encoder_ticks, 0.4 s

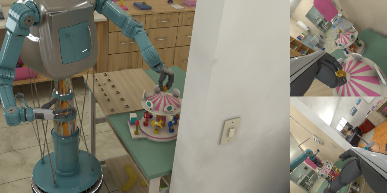R joints -12 19 24 85 118 -75 -7, 348 -285 242, 6 100 6, 100 -5 -2, 96, tips 15 -12 123, 21 106 124, 4 106 125. L joints 75 -1 -76 38 35 -101 114, 592 161 254, 0 0 -100, -20 -98 0, 24, tips 16 -26 124, 21 -64 125, 4 -64 125. Torso joints 468. Base. Camera 1417 -1162 1084, -50 71 -50, 79 61 7
1913,2266,2321,3020,3389,1197,1964,96,15,-12,123,21,106,124,4,106,125,2896,2039,1181,2482,2445,898,3349,24,16,-26,124,21,-64,125,4,-64,125,468,0,0,2048

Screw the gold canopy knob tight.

1913,2266,2320,3021,3389,1198,1965,96,15,-12,123,22,106,124,4,106,125,2873,2159,1159,2714,2432,937,3242,5,18,-52,116,20,-49,120,5,-57,122,468,0,0,2048
